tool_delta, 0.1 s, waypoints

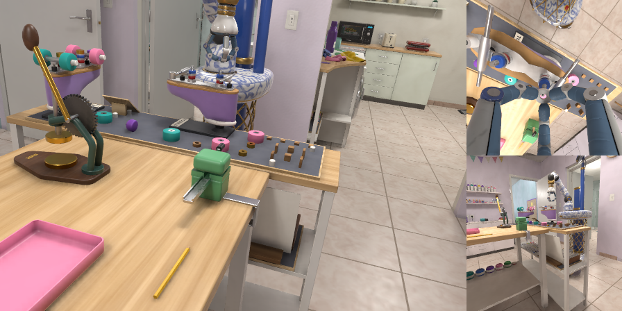R -22 202 1290, -2 100 -2, 95 1 -31, 20, tips 0 -19 133, 15 9 133, -16 9 132. Base. Camera 1246, 4 39 92, 100 -10 0

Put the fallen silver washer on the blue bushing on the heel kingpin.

R499501502500500500485t500503498i495497497m504498498 B500501500
